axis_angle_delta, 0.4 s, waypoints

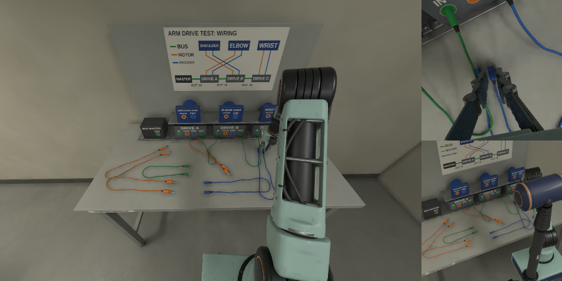R 634 -150 39, 29 -4 -96, -11 -99 1, 18. Base. Camera 3 139 663, 74 3 -67, 4 -100 0

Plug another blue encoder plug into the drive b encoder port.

position: 0.0 0.1 -1.5; rotation: 0.03 0.99 -0.11 0.4; gripper: 0.0
base: 0.0 0.0 0.0
